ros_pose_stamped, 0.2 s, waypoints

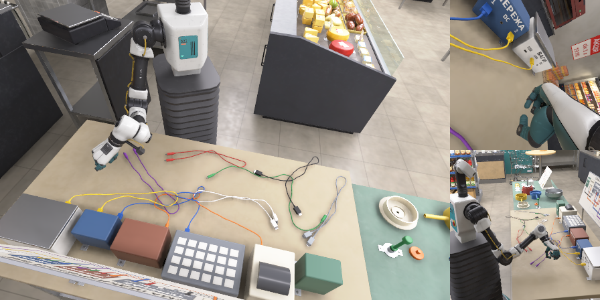R 407 -443 59, -33 -23 -92, 57 -82 0, 6, tips 17 32 106, 18 62 108, 6 43 74, -10 40 66, -22 39 60. Base. Camera 1145 -221 910, -61 26 -75, 32 95 7
pose: {position: {x: 0.4072, y: -0.4431, z: 0.0591}, orientation: {x: 0.934, y: 0.294, z: -0.194, w: 0.061}}
gripper: {position: 0.0059}
thumb: {thumb_x: 0.0175, thumb_y: 0.0318, thumb_z: 0.1062}
index: {index_x: 0.0181, index_y: 0.0620, index_z: 0.1080}
middle: {middle_x: 0.0059, middle_y: 0.0434, middle_z: 0.0740}
ring: {ring_x: -0.0098, ring_y: 0.0401, ring_z: 0.0661}
little: {little_x: -0.0215, little_y: 0.0393, little_z: 0.0597}
base: {forward: 0.0000, left: 0.0000, turn_left: 0.000}

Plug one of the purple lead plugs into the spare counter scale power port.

pose: {position: {x: 0.4066, y: -0.4386, z: 0.0571}, orientation: {x: 0.958, y: 0.214, z: -0.188, w: 0.041}}
gripper: {position: 0.0060}
thumb: {thumb_x: 0.0177, thumb_y: 0.0314, thumb_z: 0.1062}
index: {index_x: 0.0177, index_y: 0.0618, index_z: 0.1073}
middle: {middle_x: 0.0068, middle_y: 0.0435, middle_z: 0.0741}
ring: {ring_x: -0.0098, ring_y: 0.0402, ring_z: 0.0662}
little: {little_x: -0.0213, little_y: 0.0394, little_z: 0.0597}
base: {forward: 0.0005, left: -0.0004, turn_left: 0.001}
